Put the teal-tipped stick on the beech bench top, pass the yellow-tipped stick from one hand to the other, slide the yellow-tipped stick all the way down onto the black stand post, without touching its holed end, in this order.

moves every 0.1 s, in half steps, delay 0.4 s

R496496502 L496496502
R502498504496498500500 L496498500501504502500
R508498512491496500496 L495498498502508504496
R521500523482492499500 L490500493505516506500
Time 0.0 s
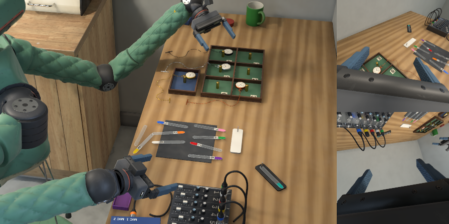C539 R495773527572536559442485580110e335753456 L549785712550541424414516452110e429847744

R535502535470488501492 L484504490508528512497
R544504544461484502500e605402485 L481504487508536514500e526448519
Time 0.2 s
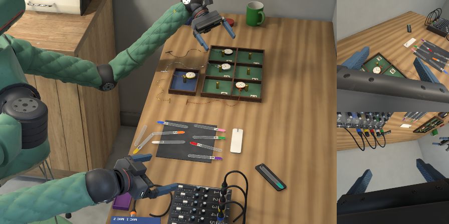C539 R495773527571537559441486580110e336752456 L549785712549542423413516453110e430847744

R547506547460482503500e615404492 L478504486509538516500e520438535
R547508545461482502495e616410498 L475504483509538516496e516430545
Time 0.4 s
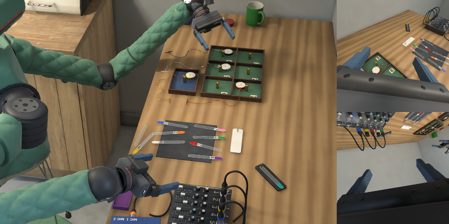C539 R497774529570540559439491579106e340748455 L548786711544544422410514458106e431845745

R548506542459484501500e620416503 L472502482509538516500e517426543
R548508542459484501496e625422509 L470504483509540516495e519426533
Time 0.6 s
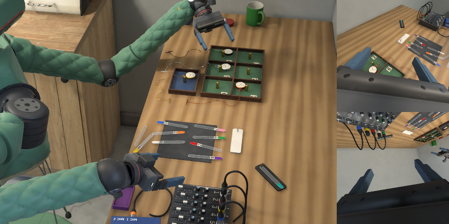C539 R504775535565551556433504574102e350737454 L546787709527550418404509474103e433840747

R548512542460484503500e628440510 L469508481509540516500e520430524
R480492489511504500500e481522493 L496498500500502500500
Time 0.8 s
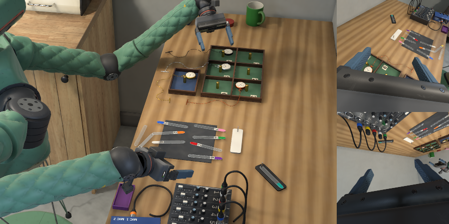C539 R508776538562558553430511570097e361727454 L545788707516553417401506484099e434833752

Re433548488
R463482473 L490492493500500500500
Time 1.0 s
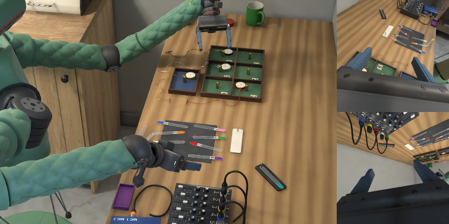C539 R514777543559566547426521563093e372719455 L543788706507555417400502493094e435828755

R491492500 L495492504
R502500505 L504506505
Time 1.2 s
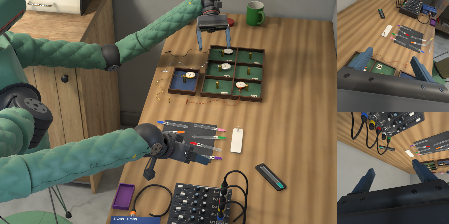C539 R515778544557569545424523561093e376717455 L544789706507555417400502493094e435828754

R502500505498500501460 L507504501498498501460e504494500
R502500505496498500460 L506490489500498500500e505478511
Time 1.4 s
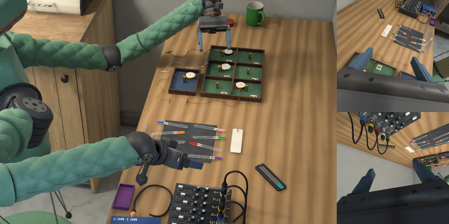C539 R511776541560563549427518565093e368722454 L542787706507555417400502494094e435828755

R508500514489496500460 L510478478502498499481e508466514
R494494501502500499479 L496498502500500500500
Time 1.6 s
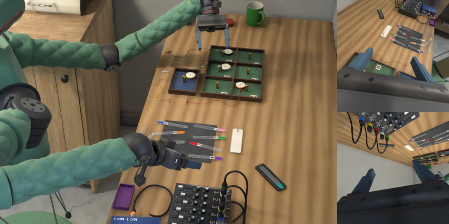C539 R512777542559564549427518565093e369721454 L543788706507555417400502493094e435828755

R489494494506502499500 L498502501
hold
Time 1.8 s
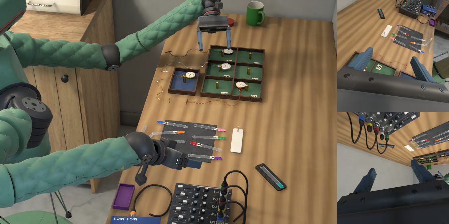C539 R512777542559564549426519565066e370721454 L543788705507555417400502493094e435828755

R496496502 L496496502
hold
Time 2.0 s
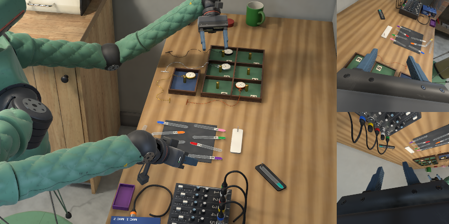C539 R512777542559564549426519565045e371719455 L544788705507555417400502493074e435828755

R496496502
Le513508475
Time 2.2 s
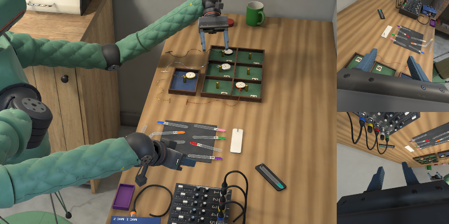C539 R512777542559564549426518565045e369721454 L543788704507555417400502493075e435828755

Le521518453
Le524522441
L499496498e522518442
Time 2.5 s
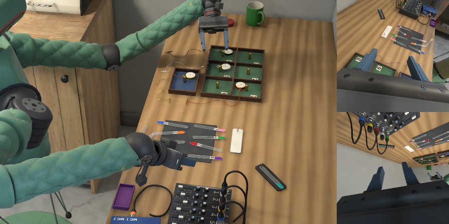C539 R512777542559564549426518565045e369721454 L543788705507555417400502493075e435828755

L497498499e516510458
hold
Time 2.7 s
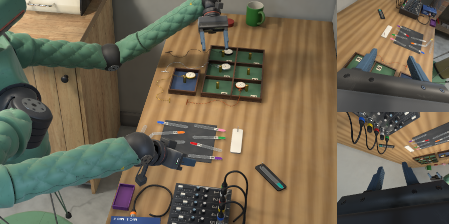C539 R512777542559564549426519565045e369721454 L543788705507555417400502493075e436830751

hold
hold
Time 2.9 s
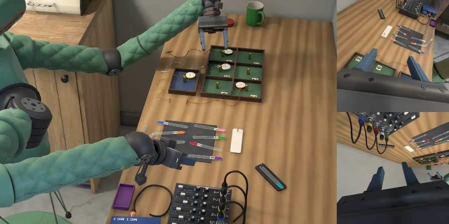C539 R512777542559564549426518565045e370721454 L543788705507555417400502493075e438832745

hold
hold
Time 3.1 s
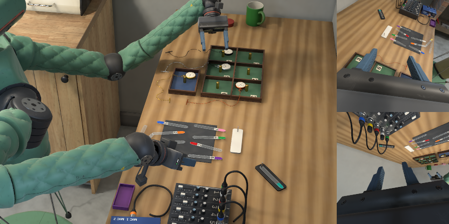C539 R512777542559564549426518565045e370721454 L543788705507555417400502493075e439833743

R503498507496498500500 L520480486500500500497e512466512
R511502515489496500500 L542464472500500500493e523430527
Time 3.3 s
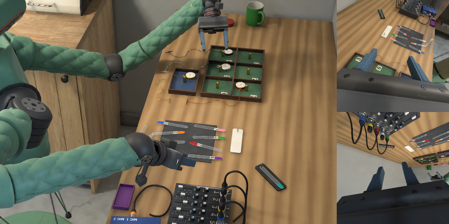C539 R512777542559564549426519565045e370721454 L543788705507555417400502493075e439833743

R523506527479490503500 L560452462e532400532
R534512535471486504500e602456511 L565450460499504498496e538388520
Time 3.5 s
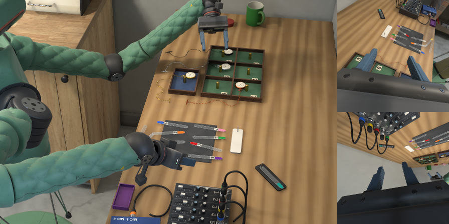C539 R512777542559564549426519565045e370721454 L544788704507555417400502493075e439833743

R544516544465482505500e627470509 L551456457501516497500e546394490
R549518546460482505500e640482509 L526470455504526498500e546410470
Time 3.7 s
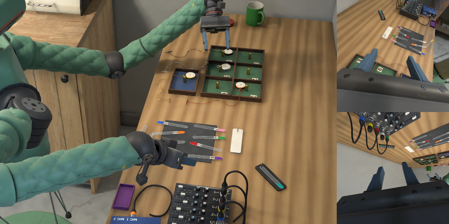C539 R514778544558567547425522562045e373718455 L549784701506555417400502494068e441826746

R551520545460482505500e648502508 L503484459505532498500e534420478
R550522543460482505500e651512513 L484492470507536497497e523426492
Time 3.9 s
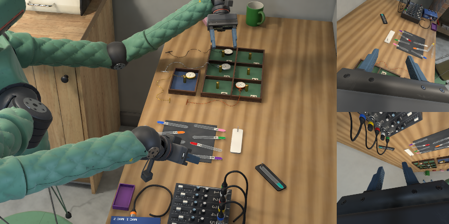C539 R517779547555572543422526557045e382713456 L555780697505555417400502495064e445815749

R548522542463482506500e647524515 L478498479505534498500e517436494
R548522538464482508500e646546513 L478498481505532498500e518440487
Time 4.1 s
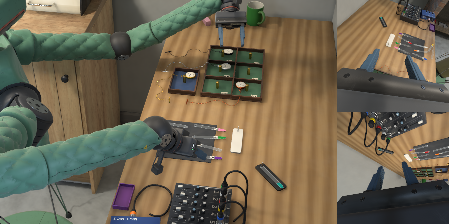C539 R523781552550578536418531547045e395711457 L559777692497556417400502505064e449806746

R543522533468484506500e639580505 L482500484504528498500e519446483
R538520525474486505500e623598501 L484500483504524498500e517452479
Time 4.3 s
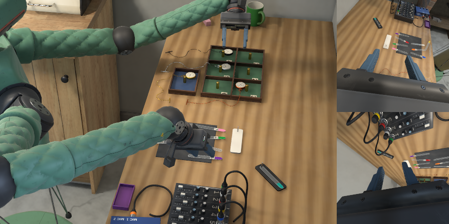C539 R528784556547584528414536536045e409712459 L558777689487558420402503518061e451799746

R531516519479490503500e604586506 L485498487504520498500e515460480
R528514518479490503500e599592510 L484496490504520498500e515462476
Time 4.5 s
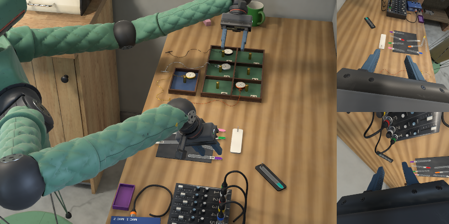C539 R535788561542589517410538523045e423715460 L556777686476560424405503532061e452793746

R527514521479490503500e600614512 L486498493502518499497e514464474
R524512515484492503500 L488498492502516499500e513470475
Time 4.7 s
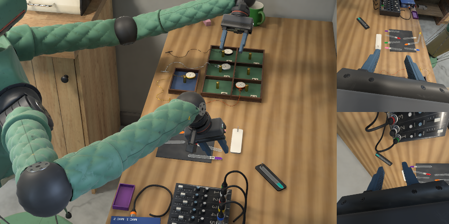C539 R538790563540591512409538517045e435724460 L555778685471561426407503538061e453788746

R519512509486494502500 L490498493502512499500e515472476
R514508507487494501500e537470529 L490498493502510499500e513476475
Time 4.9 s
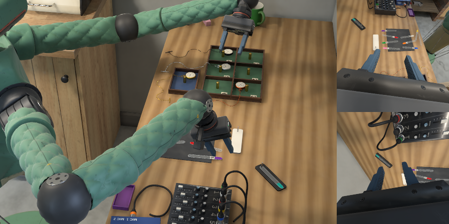C539 R542791565538592507408538511045e444731461 L554777684466562429411503545061e454785745

R513508509490494502500e532438536 L489496496502510499500e513480476
R514506511490494502500e528422542 L489496496502510499500e514478472
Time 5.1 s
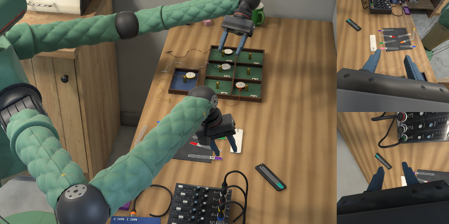C539 R545793567537593502407537505045e452741462 L553778683462562431413503550058e455782745

R516508510490494502500e530424548 L491498495502510499500e514474474
R516508510490494502500e529424550 L492500493502510499500e513466475
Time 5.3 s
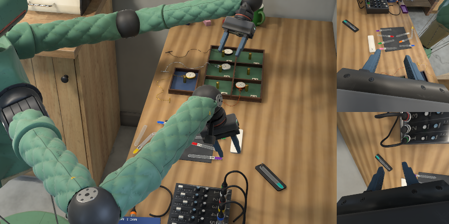C539 R547795568536593498407536502045e455739465 L552778682460563433415502553058e455780744

R518510510488494503500e533420559 L491498491502512499497e511460475
R530518513482490504500e549410583 L485500487504518498500e511446475
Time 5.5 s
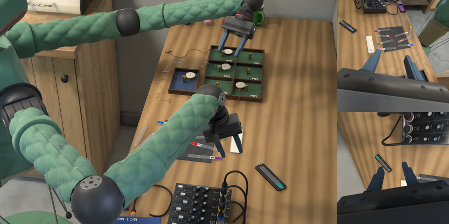C539 R549796569535594495406535498045e457731468 L551778682457563435418502556058e455778744

R541526519476486506500e567418599 L479502483504524498500e510432469
R547530522473486508500e580438609 L474504481504524498497e510430469
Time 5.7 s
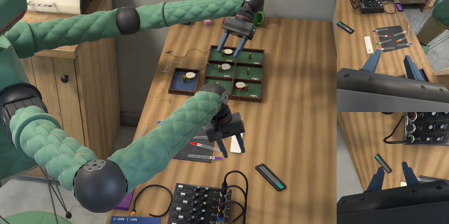C539 R551797570534594492406534495045e459723473 L551778681455564437420502560058e456775743

R555538524470484507500e588454616 L460514470504520498500e503464488
R561542523468482508500 L443522457504514498497e498502505
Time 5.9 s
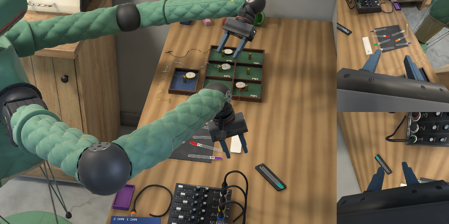C539 R554799571533594488406532490045e462714480 L550779679451564441424501564056e456770743

R569548526465478509500 L431530450e487526525
R575554525463476510500 L426534448502496499497
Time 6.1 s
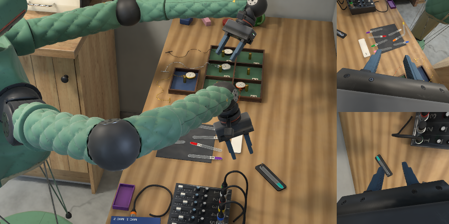C539 R559803574531593480406528482045e469706491 L548779677446565446430501571053e456762742

R574556524466478511500e598528625 L423536447500490500500
R564550520469480510500e585554591 L422534445499488498500
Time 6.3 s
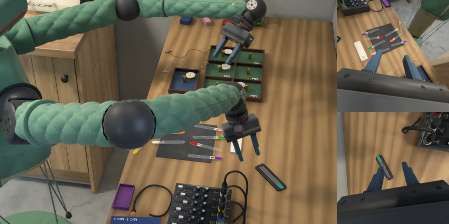C539 R566808576530591471406522473045e478702503 L542782673444566451434500575050e455761745

R548538509478486505500e565554561 L428532447500488500500
R530520504486490502500e544542539 L436526455500490500500
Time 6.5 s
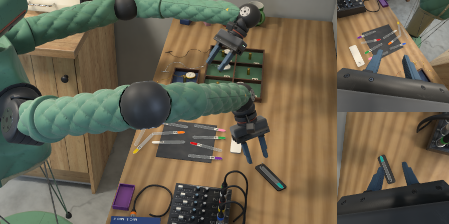C539 R575814579529587461408513462045e487700518 L535786667444567451434500575047e452763750

R513506501e529530524 L456514470498494501500
Re518520516 L478504486498496501497
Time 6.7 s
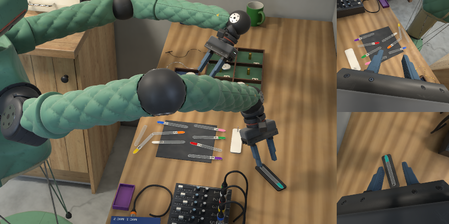C539 R582821582528584453411504454045e495704527 L527790661447567449431500572047e449766756

R498496501500500500500
hold
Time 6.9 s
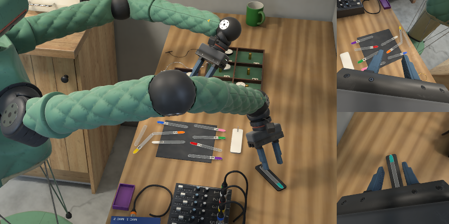C539 R586824582529581449413500451045e498708530 L519794655449567447428500569047e447768760

hold
R498496501 L496496502
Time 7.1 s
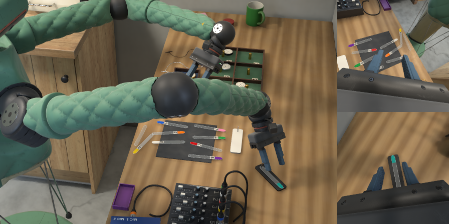C539 R586824582529581449413500450045e499709530 L518795654449567446427500568044e446770761

hold
hold
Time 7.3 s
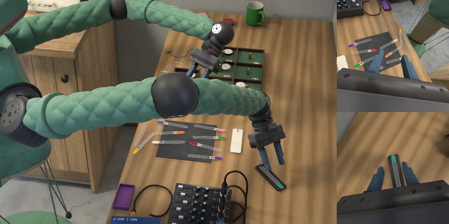C539 R586824583529581449413500450045e499709530 L518795655449567446427500568044e446770761

hold
L498498501
R497494499
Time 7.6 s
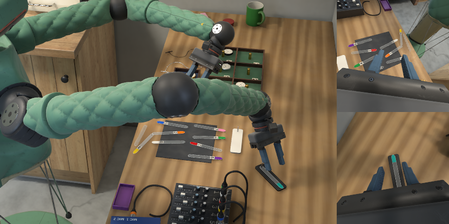C539 R587824583529581449413500451045e499709530 L518795655449567446427500568044e446770761

R496492500 L496496500
R496492500
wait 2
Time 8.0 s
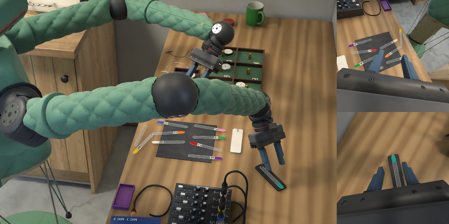C539 R586824583529581449413500450045e499709530 L518795655449567446427500568044e446770761

R499502494500500500493
R503512488500500500481
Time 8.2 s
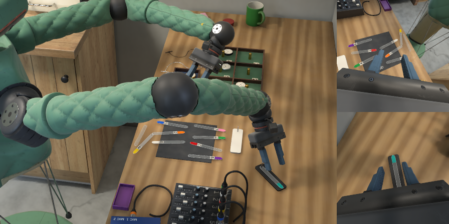C539 R586824582529581449413500450045e499708530 L518794654449567446427500568044e446770761

R504528485
R505540487
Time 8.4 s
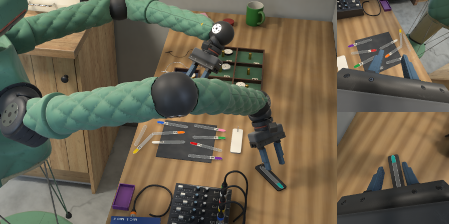C539 R586824582529581449413500450045e499708530 L518794655449567446427500568044e446770761

R502540490
R498534496
